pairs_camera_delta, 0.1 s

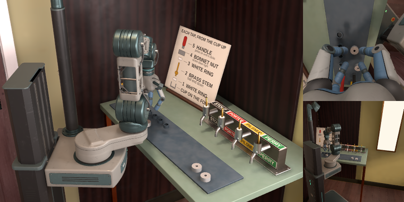R -13 23 1902, 2 89 46, -98 -7 18, 50, tips 0 -34 158, 34 0 158, 0 35 158, -34 0 158. Base. Camera 1011, -2 -89 -46

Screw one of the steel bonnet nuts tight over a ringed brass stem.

position x=-8 y=+15 z=+13 rotation rx=-0.1 ry=-2.0 rz=-1.1 grip=+1 thumb thumb_x=+0 thumb_y=+0 thumb_z=+0 index index_x=+0 index_y=+0 index_z=+0 middle middle_x=+0 middle_y=+0 middle_z=+0 ring ring_x=+0 ring_y=+0 ring_z=+0 | base forward=+0 left=+0 turn_left=+0.0
